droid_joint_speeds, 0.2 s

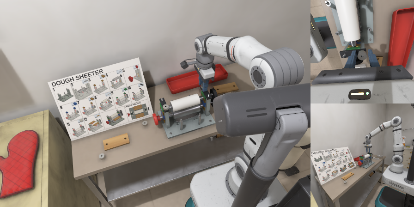R joints -3 3 115 0 62 -86, 463 20 924, 0 0 -100, 100 -2 0, 33. Torso joints 319. Base. Camera -227 367 1697, 65 -11 -75, -28 -95 -10

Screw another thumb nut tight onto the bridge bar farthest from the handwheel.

[0.01, 0.00, 0.00, 0.02, 0.00, -2.10, 0.70, 0.000, 0.000, 0.000, 0.00]
